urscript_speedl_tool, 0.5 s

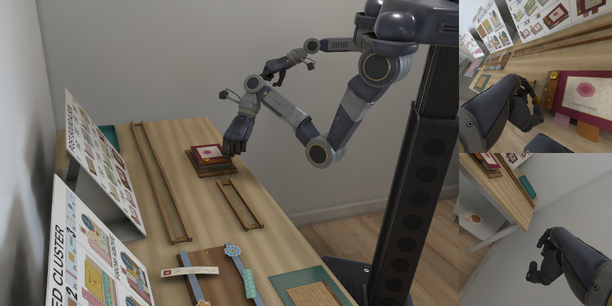R 183 498 1656, -28 93 24, -93 -20 -32, 20, tips 16 23 106, 17 72 107, 6 44 74, -10 40 66, -21 39 59. L 33 589 1161, -1 100 0, 47 0 88, 8, tips 18 -31 106, 18 -62 108, 6 -45 63, -10 -43 56, -22 -42 50. Base. Camera 639, 2 44 90, 100 -4 0

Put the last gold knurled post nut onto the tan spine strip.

speedl(in_tool([0.000, 0.000, 0.000, 0.00, 0.00, 0.00]), a=5) # right
rq_move(204) # right
set_thumb([0.000, 0.000, 0.000]) # right
set_index([0.000, 0.000, 0.000]) # right
set_middle([0.000, 0.000, 0.000]) # right
set_ring([0.000, 0.000, 0.000]) # right
set_little([0.000, 0.000, 0.000]) # right
speedl(in_tool([0.024, 0.003, 0.001, 0.00, 0.00, 0.00]), a=5) # left
rq_move(255) # left
set_thumb([0.000, 0.000, 0.000]) # left
set_index([0.000, 0.000, 0.000]) # left
set_middle([0.000, 0.000, 0.000]) # left
set_ring([0.000, 0.000, 0.000]) # left
set_little([0.000, 0.000, 0.000]) # left
set_base([0.000, 0.000, 0.000])
